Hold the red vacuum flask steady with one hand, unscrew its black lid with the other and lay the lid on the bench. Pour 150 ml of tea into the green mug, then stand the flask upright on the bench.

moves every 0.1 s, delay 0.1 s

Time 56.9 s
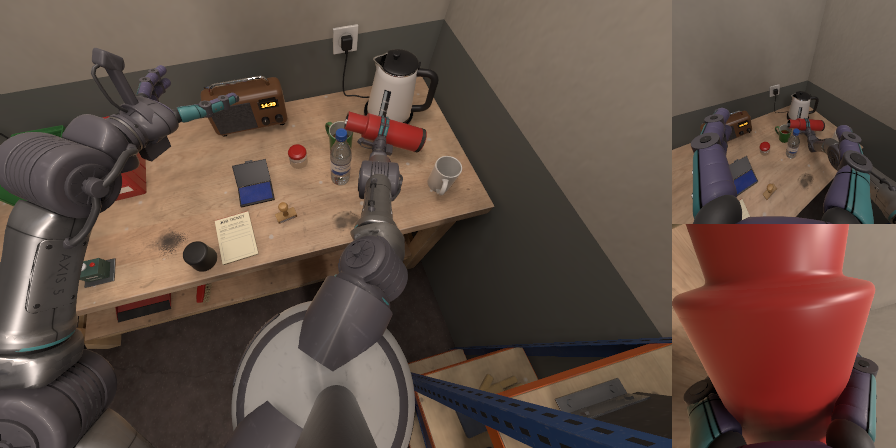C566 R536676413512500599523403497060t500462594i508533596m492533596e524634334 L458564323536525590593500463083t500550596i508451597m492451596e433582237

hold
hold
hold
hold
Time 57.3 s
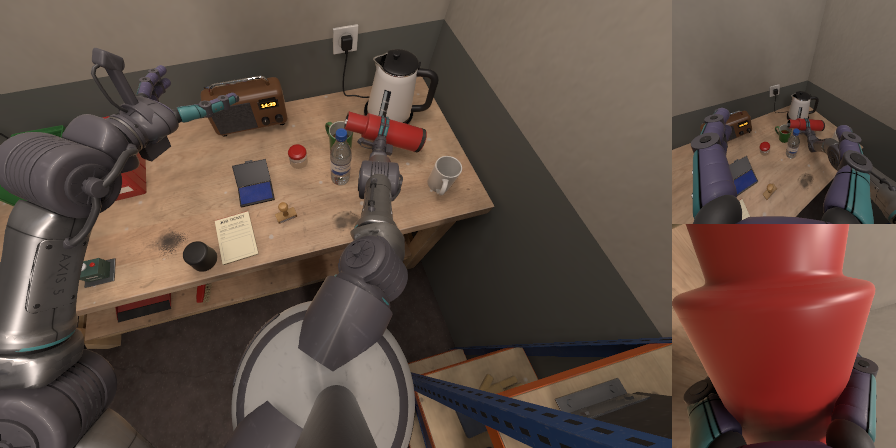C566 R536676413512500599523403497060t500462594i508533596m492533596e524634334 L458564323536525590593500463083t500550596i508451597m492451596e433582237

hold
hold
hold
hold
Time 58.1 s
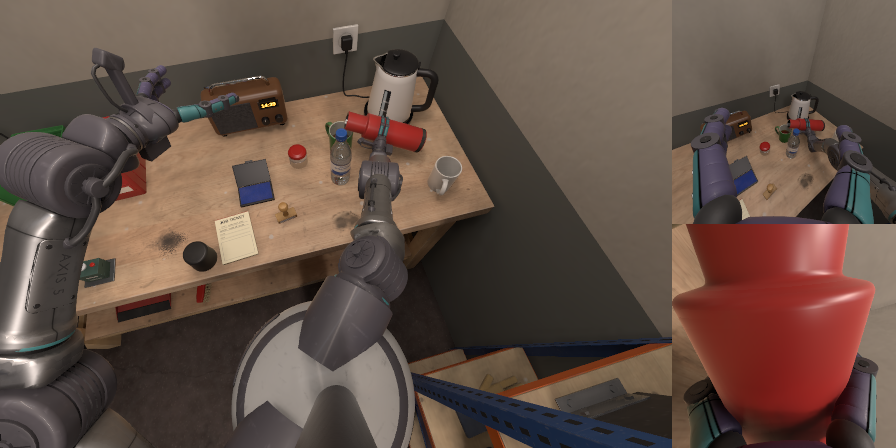C566 R536676413512500599523403497060t500462594i508533596m492533596e524634334 L458564323536525590593500463083t500550596i508451597m492451596e433582237

hold
R500496499500500502500
R500494500500500506500
R500492500501500509500
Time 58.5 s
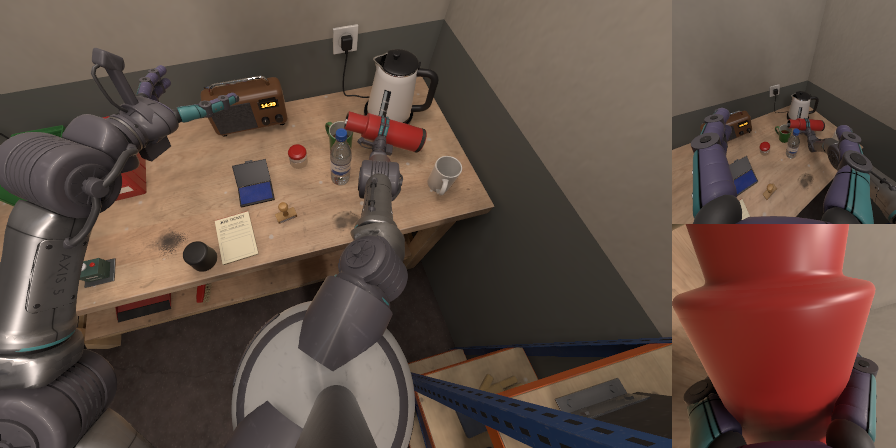C566 R536675413512500599525403497060t500462594i508533596m492533596e524633335 L458564323536525590593500463083t500550596i508451597m492451596e433582237

R500489500501500511500
R500487500502500514500
R500486500502500516500
R500485500502500517500
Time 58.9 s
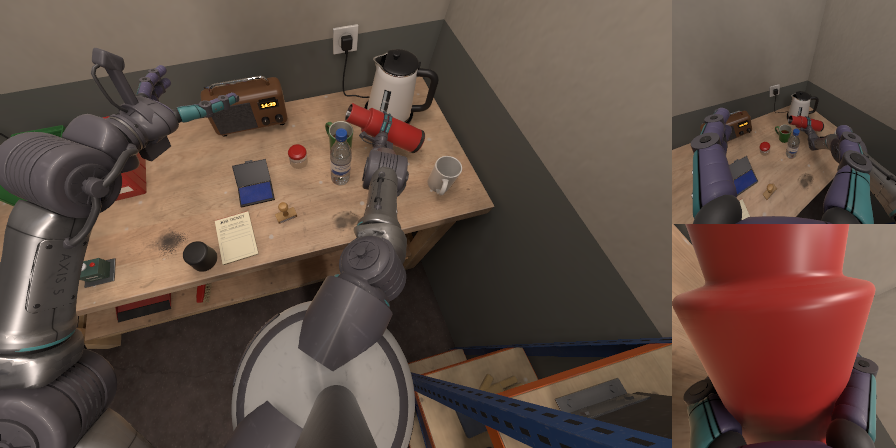C566 R535670412513501599542409495060t500462594i508533596m492533596e526627334 L457563321537525590593500462083t500550596i508451597m492451596e431581236

R501485500502500517500
R505487499502500517500
R511489498502501517500
R516491497502501517500
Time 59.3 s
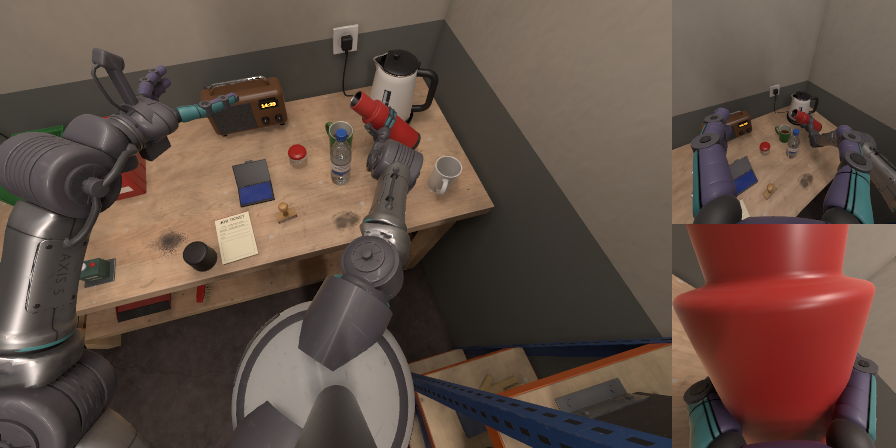C566 R537666413512501599565424493060t500462594i508533596m492533596e532621336 L458564323536525590593500463083t500550596i508451597m492451596e433582237

R519492496503502517500
R521493495503502517500
R521493495503502517500
R521492496503502517500
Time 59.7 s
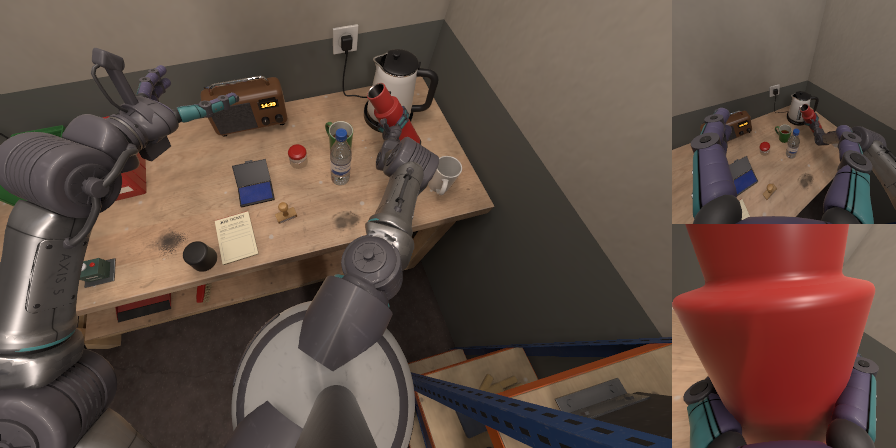C566 R545663412515500599583445488060t500462594i508533596m492533596e539619334 L458564323536525590593500463083t500550596i508451597m492451596e433582237

R521492496502502517500
R521493495502502517500t500547484i500463490m500463490
R521493495503502516500
R521492495503503516500
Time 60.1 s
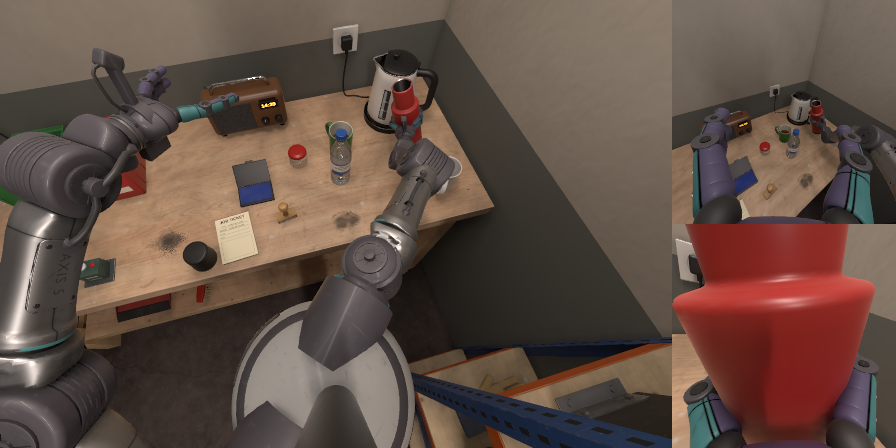C566 R554660410518501598594470484060t500462594i508533596m492533596e545617331 L458564323536525590593500463083t500550596i508451597m492451596e433582237

R520494495502503517500
R517504496502502514500
R513513497502501510500
R506516499501500505500e475515512
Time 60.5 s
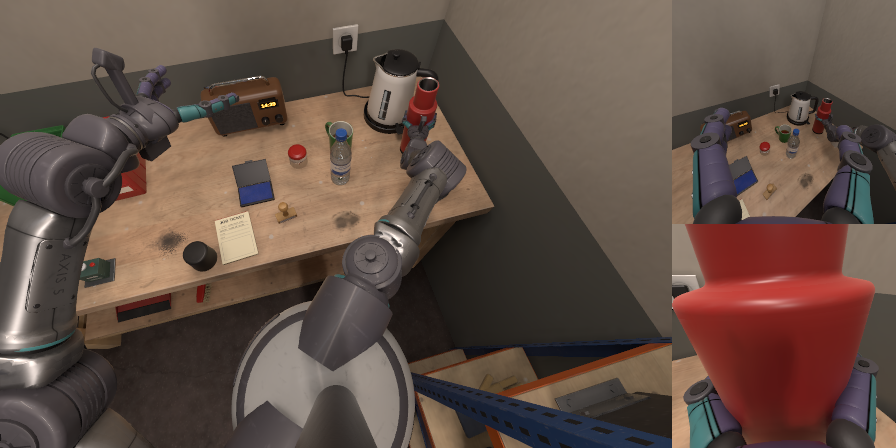C566 R563659408521502598598494479060t500462594i508533596m492533596e547616330 L458564323536525590593500463083t500550596i508451597m492451596e433582237

R502516500e477519509
R500514500e483519505
R500510500e489516502
R500506499e495508500
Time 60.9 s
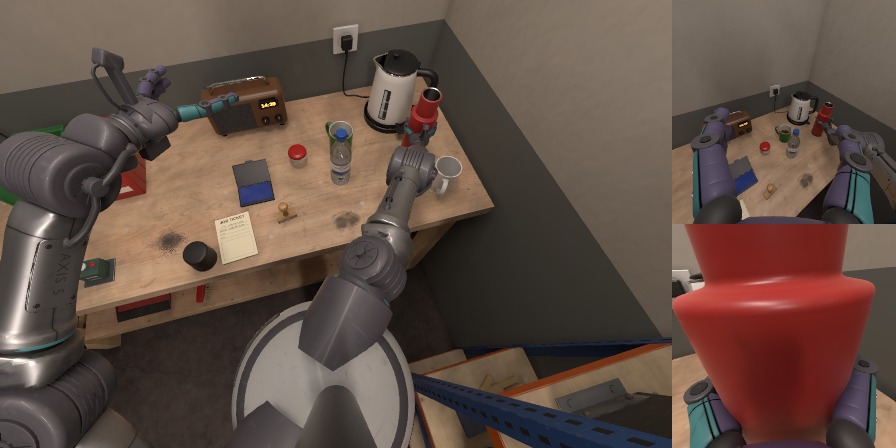C566 R564665406521502598598498479060t500462594i508533596m492533596e537623332 L458563321537525590593500462083t500550596i508451597m492451596e432581236

hold
hold
hold
R500499500500500501500
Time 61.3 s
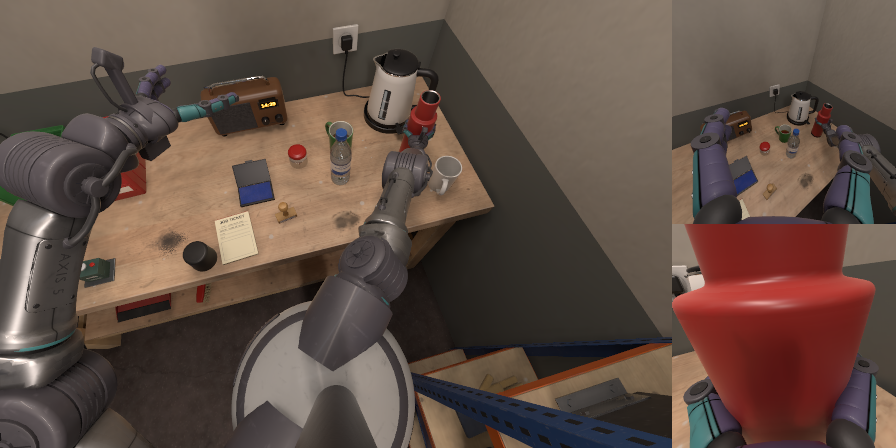C566 R564668408521502598598498479060t500462594i508533596m492533596e536626334 L458564323536525590593500463083t500550596i508451597m492451596e433582237

R500500499t500538492i500471495m500471495
Rt500514500i500490500m500490500
Rt500499500i500500501m500500501
hold
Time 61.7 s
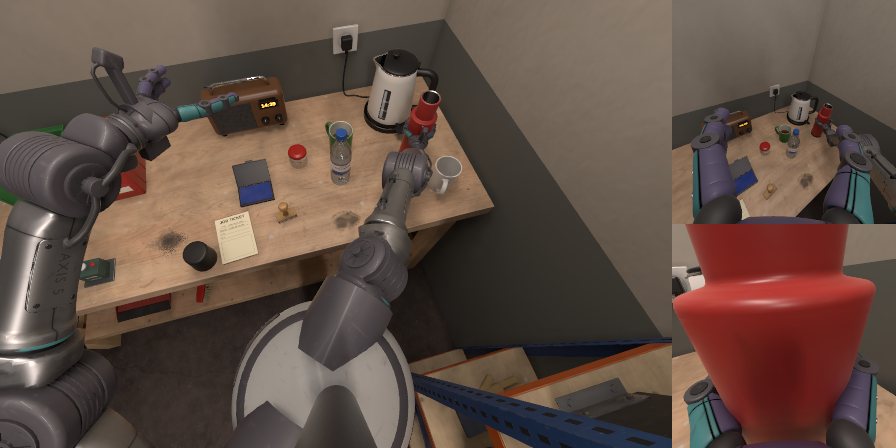C566 R564668408521502598598499479061t500462594i508534596m492534596e536626334 L458564323536525590593500463083t500550596i508451597m492451596e433582237

Ri500499500m500499500
Rt500501500i500499500m500499500
Rt500499500i500502500m500502500
Rt500496501i500506500m500506500
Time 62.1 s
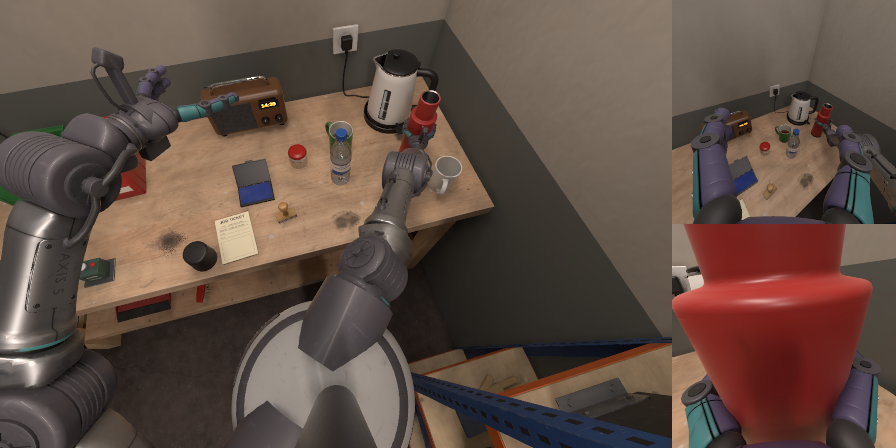C566 R565668408521502598598499479066t500459594i508536596m492536597e536626334 L458564323536525590593500463083t500550596i508451597m492451596e433582237

Rt500493502i500510500m500510500
Rt500495502
Rt500499501i500504500m500504500
hold
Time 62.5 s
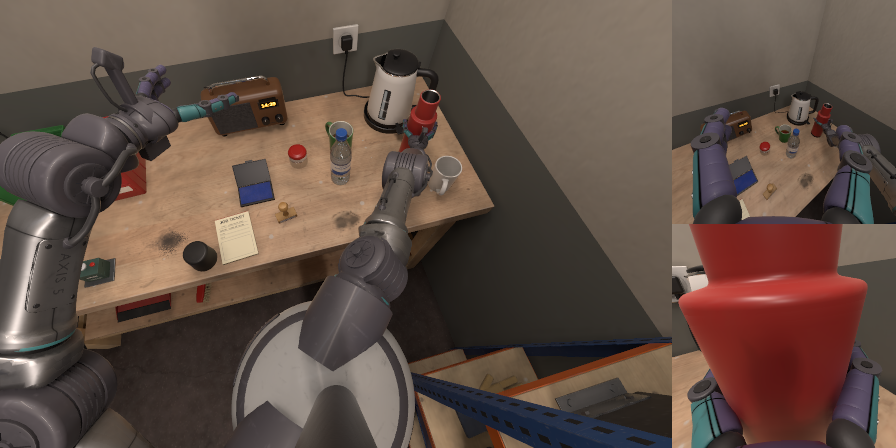C566 R564668408521502598598499479081t500452595i508545597m492545597e537626334 L458564323536525590593500463083t500550596i508451597m492451596e433582237

R500499499
R499498492t500497500i500503500m500503500
R497498484
R495498475i500503500
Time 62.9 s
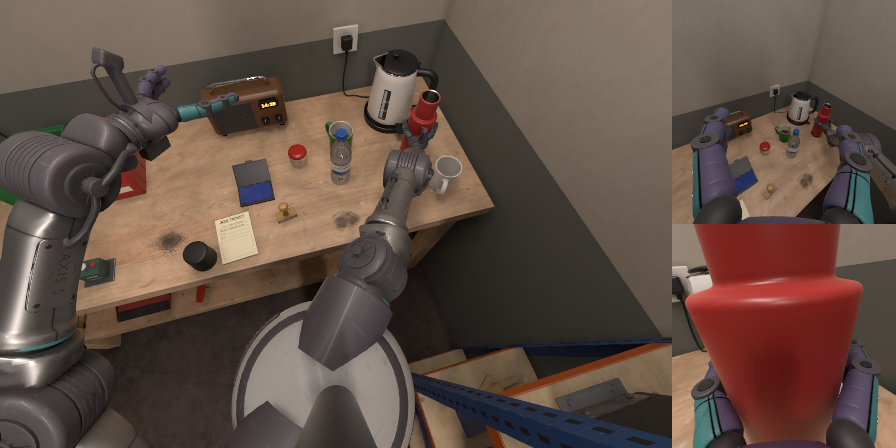C566 R564667407521502598598499479083t500453596i508547597m492547597e538624334 L458564323536525590593500463083t500550596i508451597m492451596e433582237

R493497468501500500500
R489497467503497500500
R484495469504494501500
R475493477503489501500
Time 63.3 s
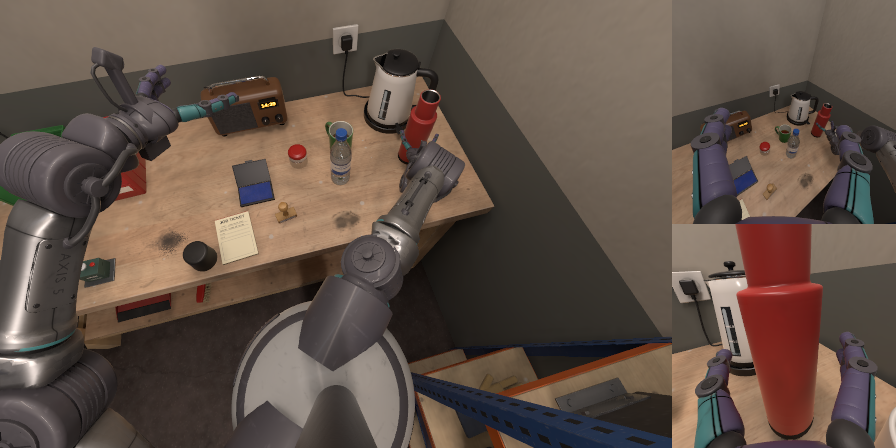C566 R561667394520500598598499480083t500450596i508550596m492549597e549616329 L458564323536525590593500463083t500550596i508451597m492451596e433582237

R467492486502484501500
R467491493500482500500
R470491499498482499500
R476492506496482498500
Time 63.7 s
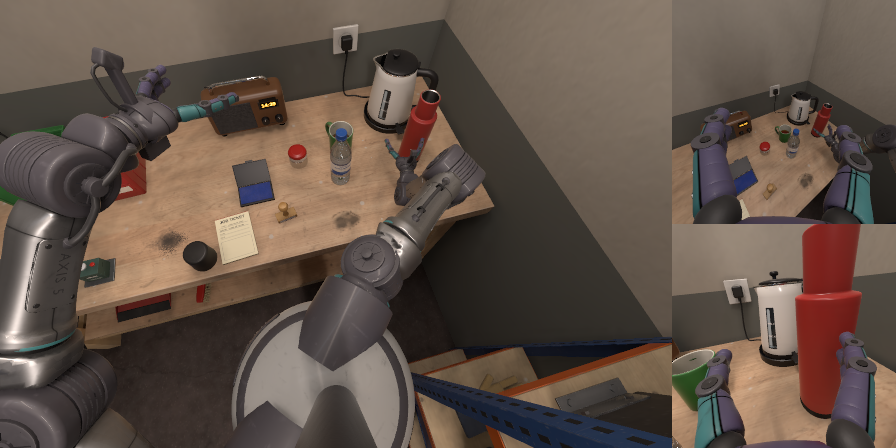C566 R548663387499497600600501501083t500450596i508550597m492549597e555613324 L458564323536525590593500463083t500550596i508451597m492451596e433582237

R481493510494482498500
R483493513494483498500
R484493514494483497500
R484493514494483497500
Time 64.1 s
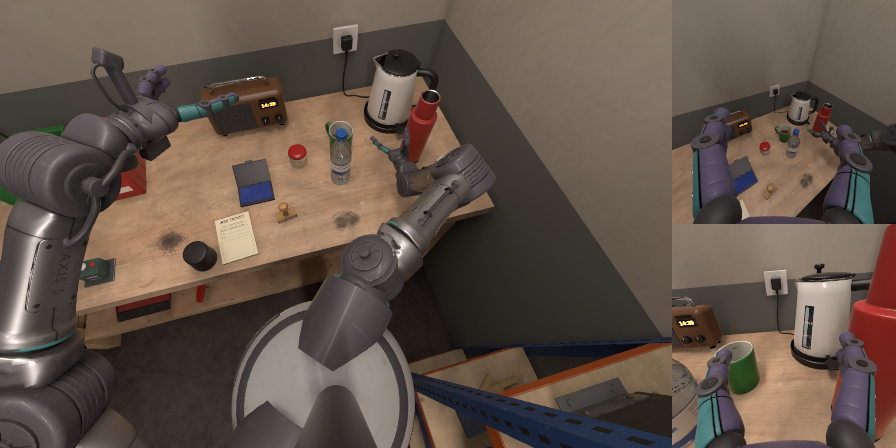C566 R538660391472505596596499528083t500450596i508550597m492549597e557610323 L458564323536525590593500463083t500550596i508451597m492451596e433582237

R485493514494483497500
R485493514494483497500
R484493514494483497500
R485493513494485497500
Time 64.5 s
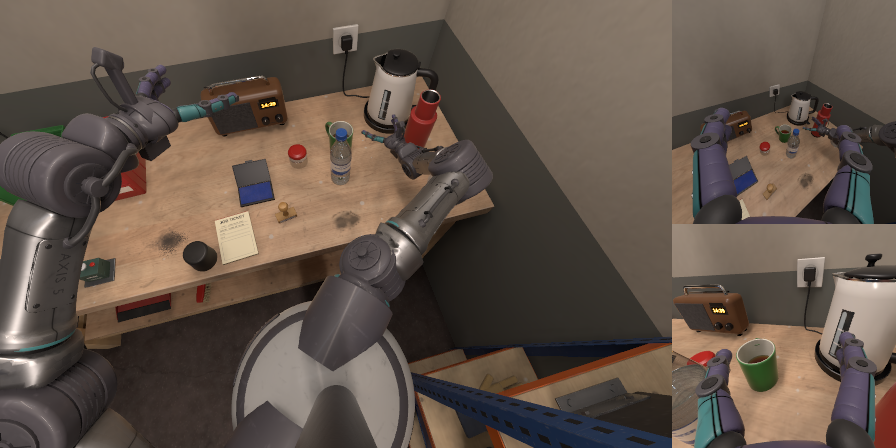C566 R531657397449516585586498552083t500450596i508550597m492549597e556609324 L458564323536525590593500463083t500550596i508451597m492451596e433582237

R487494511495487498500
R491495508496489498500
R494497505497493499500
R496498502498497500500
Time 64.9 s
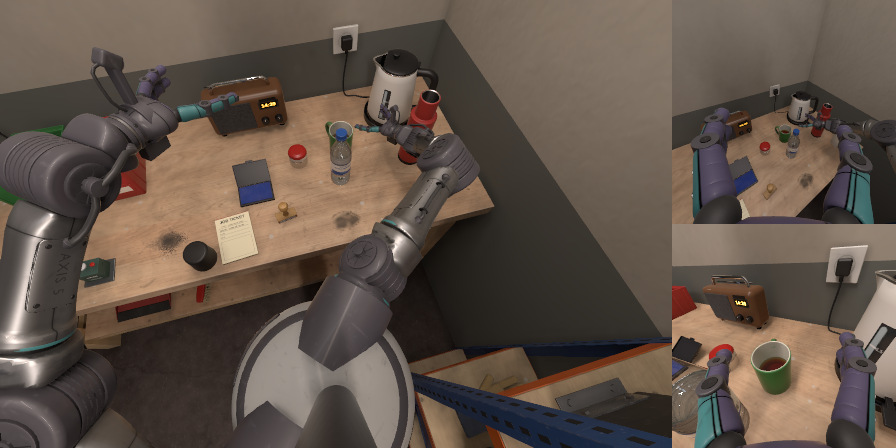C566 R525655402434524571573500568083t500450596i508550597m492549597e551610328 L458564323536525590593500463083t500550596i508451597m492451596e433582237

hold
R500500500
hold
hold
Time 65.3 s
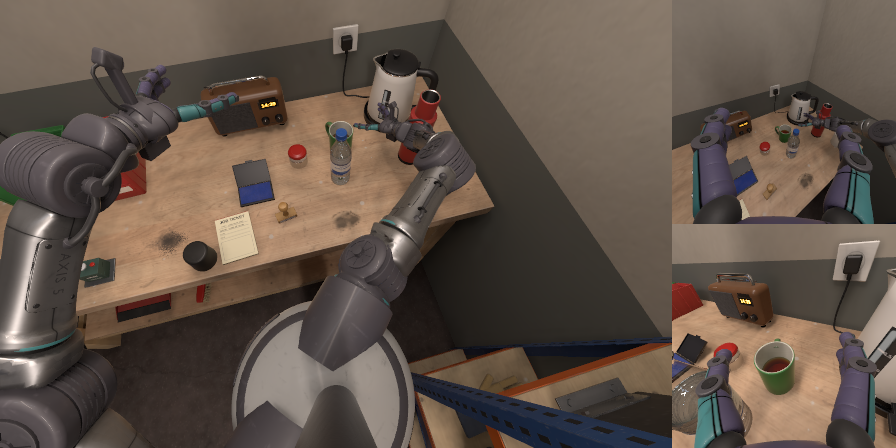C566 R524655402432525569571501570083t500450596i508550597m492549597e550610329 L458564323536525590593500463083t500550596i508451597m492451596e433582237

hold
R500503500e499503501 L500503499e500503499
R500510500e499510501 L500510500e500510499
R500517500e500517500 L500517500e500517500
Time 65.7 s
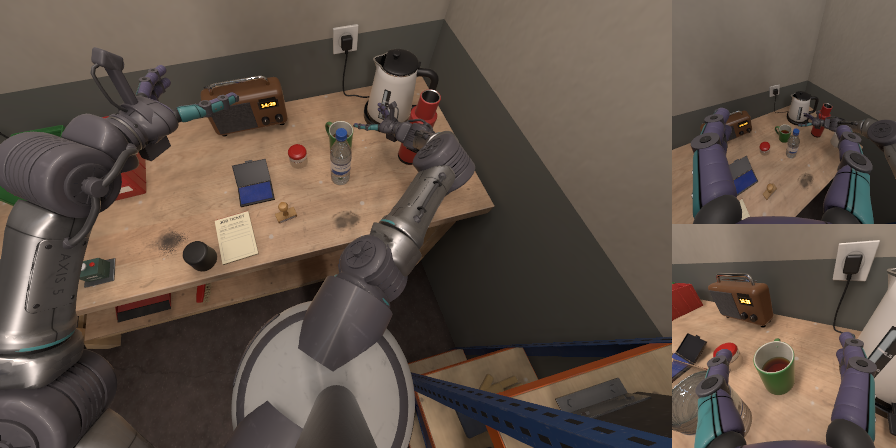C566 R524655402432525569571501570083t500450596i508550597m492549597e550611329 L458564323536525590593500463083t500550596i508451597m492451596e433582237

R500522500e499522501 L500523500e498522499
R500525499e497524502 L500526499e496523499
R500523499e498522501 L500523499e498521499
R500520500e500521500 L500519500e500520500
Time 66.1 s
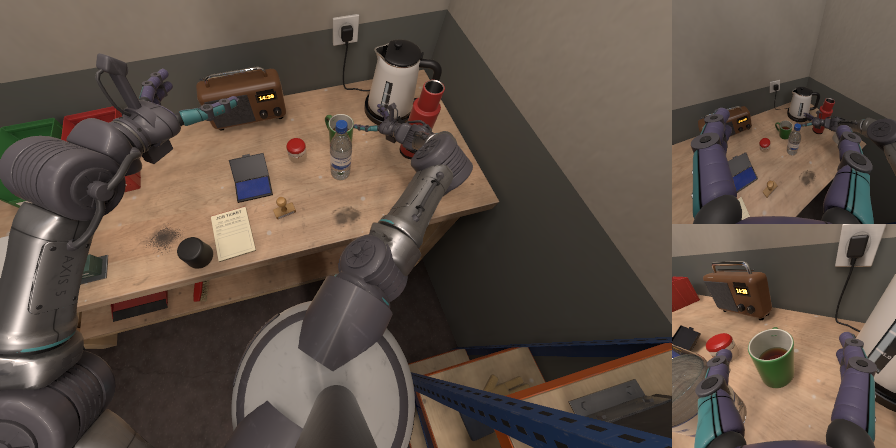C565 R521655404432525568571501571083t500450596i508550597m492549597e547610331 L456564324535525590593500464083t500550596i508451597m492451596e430581238

R500517500e500519500 L500517500e501518500
R500518500e499519500 L501519500e500519500
R500519499e500519500 L500519499e500519500
R500519499e500520500 L500519499e500520500
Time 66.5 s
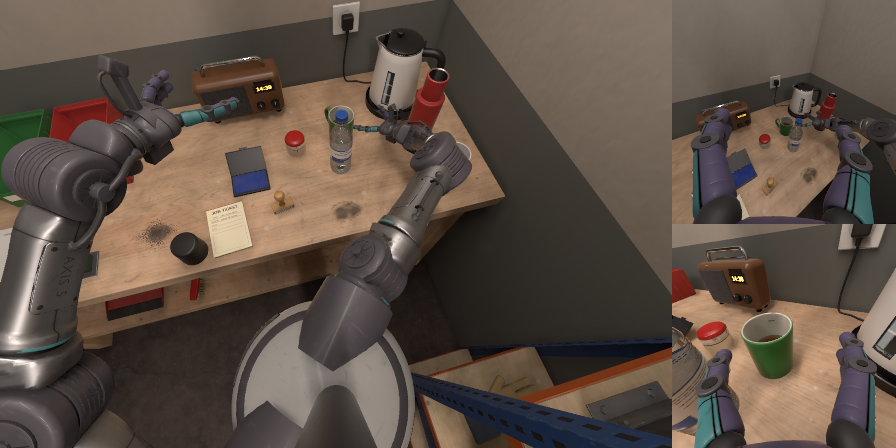C566 R523655401432525569571501570083t500450596i508550597m492549597e548610328 L457565321536525590593500463083t500550596i508451597m492451596e430581235

R500519500e500520500 L500519499e500520500
R500519500e500520500 L501519500e500520500
R500516500e501518499 L500516500e502518501
R500510500e503513498 L500510500e504514501
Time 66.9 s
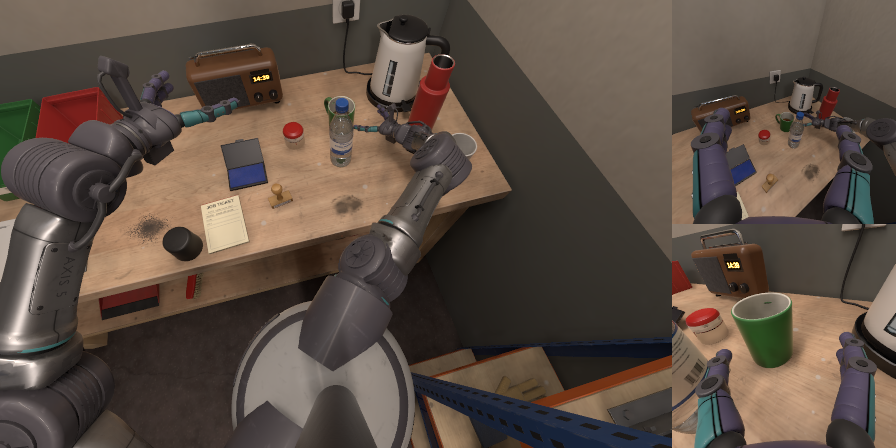C566 R521655401432525569571501570083t500450596i508550597m492549597e546609328 L455564321536525590593500463083t500550596i508451597m492451596e429581235

hold
hold
hold
hold
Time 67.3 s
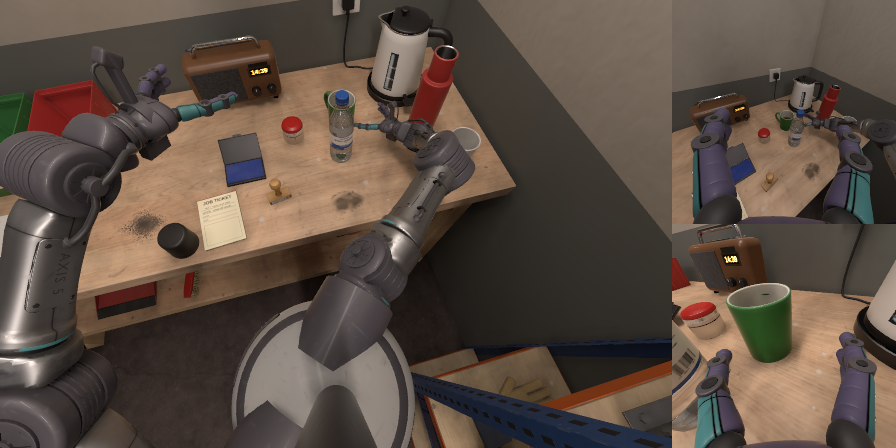C566 R528650404432525569571501570083t500450596i508550597m492549597e554606331 L463560324536525590593500463083t500550596i508451597m492451596e437577239

hold
R494503503500499499500
R488505506
R484507508
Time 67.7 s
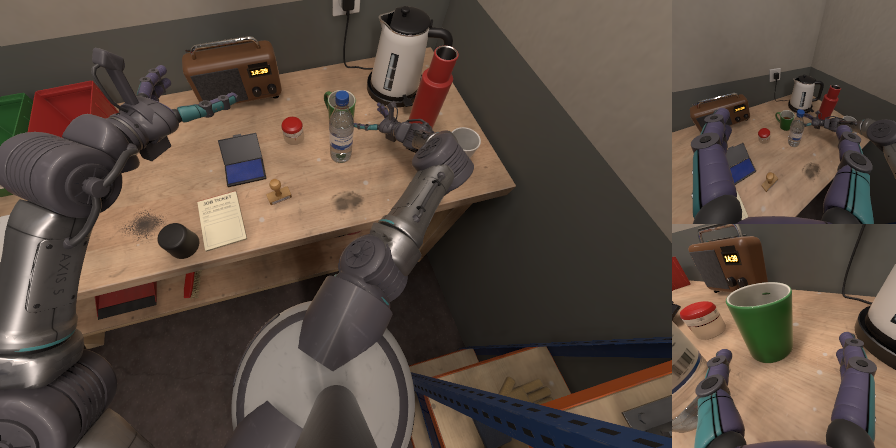C566 R527651405432526568571501571083t500450596i508550597m492549597e554607331 L463560324536525590593500463083t500550596i508451597m492451596e437578239

R482507509501500499500
R481506509
R482505507
R483504506
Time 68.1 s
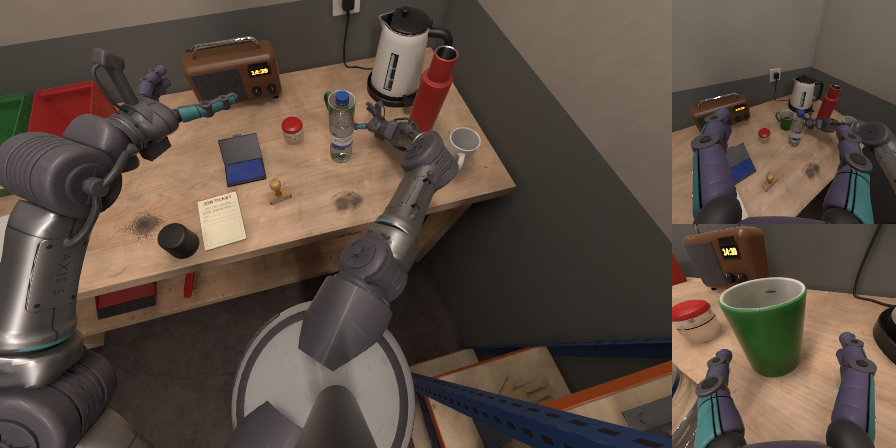C566 R520654409432526568571499571083t500450596i508550597m492549597e549611334 L463560324536525590593500463083t500550596i508451597m492451596e437578239

R483503506
R485503507
R488502508
R489502508
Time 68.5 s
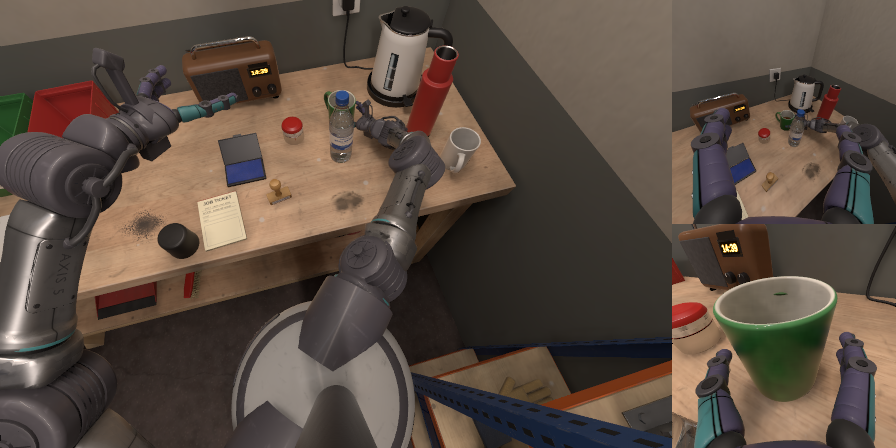C566 R512656412432526568571499571083t500450596i508550597m492549597e544614336 L463560324536525590593500463083t500550596i508451597m492451596e437578239

R491502507
R495501504
hold
hold
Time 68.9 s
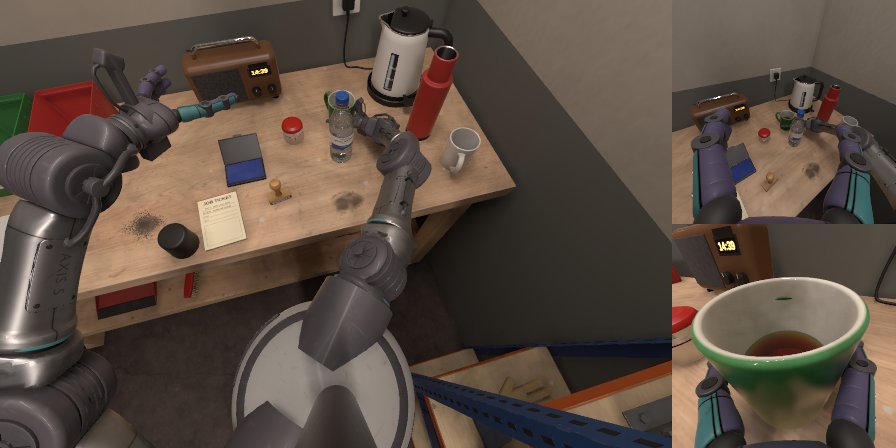C566 R509657415432526568571499571083t500450596i508550597m492549597e539617337 L463560324536525590593500463083t500550596i508451597m492451596e437578239

Rt500503500i500498500m500498500
Rt500506500i500494500m500495500
Rt500506500m500495500
Rt500505500i500495500m500495500
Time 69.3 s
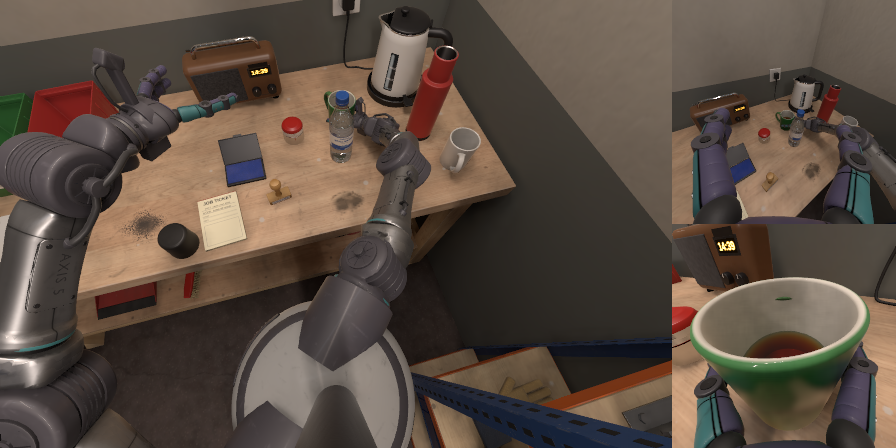C566 R509657415432526568571499571082t500453596i508547597m492547597e539617337 L463560324536525590593500463083t500550596i508451597m492451596e437578239

Rt500504500i500495500m500495500
Rt500503500i500499500m500495500
Rt500507502i500493501m500494501
Rt500526501i500479502m500480502
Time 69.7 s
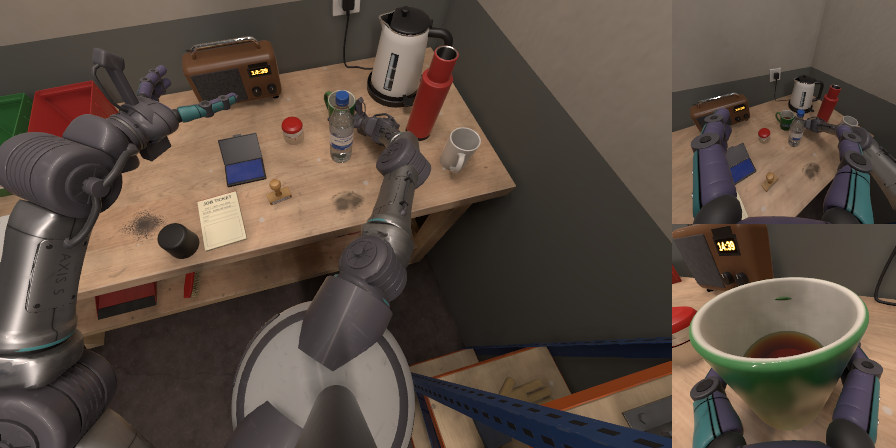C566 R509657415432526568571499571074t500457596i508543596m492542596e539617337 L463560324536525590593500463083t500550596i508451597m492451596e437578239

Rt500542494i500465499m500466499
Rt500546489i500461496m500461496
Rt500545488i500461495m500461495
hold
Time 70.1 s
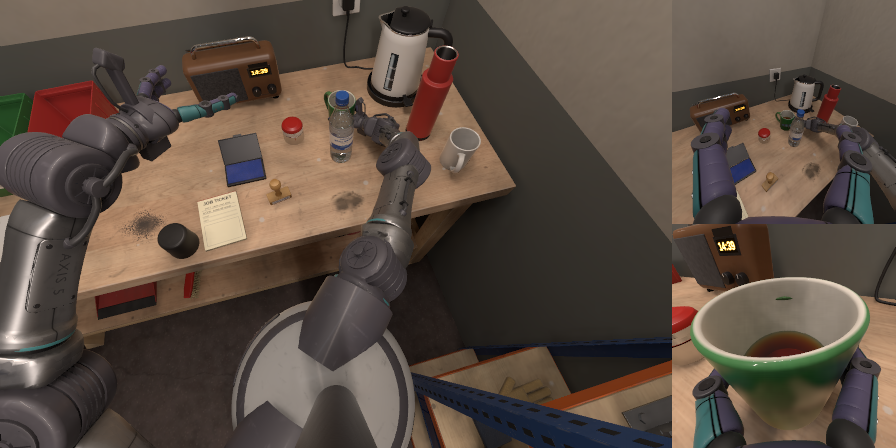C566 R509657414432526568571499571070t500460597i508541597m492541597e539617337 L463560324536525590593500463083t500550596i508451597m492451596e437578239

Ri500460495m500460495
hold
hold
hold
